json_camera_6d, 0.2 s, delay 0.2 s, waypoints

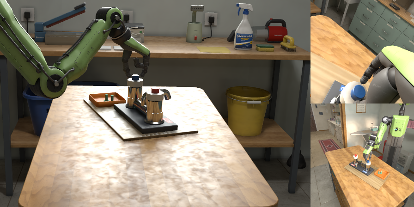R -66 -100 1741, -7 92 38, 94 -7 35, 20, tips 12 22 124, 15 71 125, 7 42 68, -10 40 62. Base. Camera 547, 4 -96 -28
{"arm": {"position": [-0.066, -0.100, 1.741], "rotation": [-0.345, -0.378, 0.859, 0.936, -0.067, 0.346], "gripper": 0.020, "thumb": [0.012, 0.022, 0.124], "index": [0.015, 0.071, 0.125], "middle": [0.007, 0.042, 0.068], "ring": [-0.010, 0.040, 0.062]}, "base": [0.000, 0.000, 0.000]}

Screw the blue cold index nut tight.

{"arm": {"position": [-0.065, -0.116, 1.737], "rotation": [-0.494, -0.263, 0.829, 0.869, -0.115, 0.481], "gripper": 0.022, "thumb": [0.015, 0.021, 0.124], "index": [0.015, 0.072, 0.125], "middle": [0.006, 0.044, 0.073], "ring": [-0.010, 0.040, 0.065]}, "base": [0.000, 0.000, -0.001]}
